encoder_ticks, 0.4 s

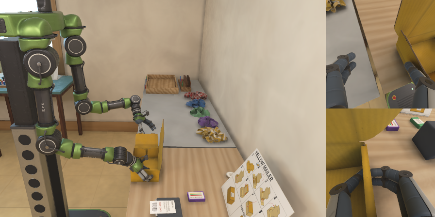R joints -12 -10 85 31 -31 68, 533 -149 853, 70 -27 -66, -15 -96 22, 11, tips 0 -41 148, 12 -12 126, -12 -14 129. L joints 21 -4 97 54 -97 35, 513 226 949, 59 -26 -76, -40 -92 0, 111, tips 0 64 146, 12 -64 146, -12 -64 147. Torso joints 775. Base. Camera 535 -1234 1739, 4 92 -39, 100 -3 3
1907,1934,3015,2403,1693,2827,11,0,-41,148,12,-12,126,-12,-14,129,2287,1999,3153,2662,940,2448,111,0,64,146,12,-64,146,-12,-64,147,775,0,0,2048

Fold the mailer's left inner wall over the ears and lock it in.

1899,1937,2994,2391,1727,2827,0,0,-31,146,12,-17,122,-12,-17,126,2199,1960,3244,2644,1024,2750,112,0,66,146,12,-64,146,-12,-64,147,775,0,0,2048
